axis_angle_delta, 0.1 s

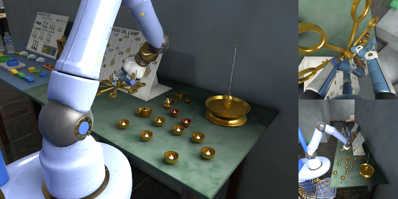R 466 235 119, -8 69 -72, -10 72 69, 29, tips 0 28 103, 20 5 149, -19 4 149. Base. Camera -198 -422 500, 71 54 -44, 61 -80 0

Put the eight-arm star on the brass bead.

position: 2.0 -4.2 4.0; rotation: 0.09 -0.01 -1.00 7.6; gripper: 1.5; index: -1.6 -0.2 -0.6; middle: 1.6 -0.1 -0.6
base: 0.0 0.0 0.0
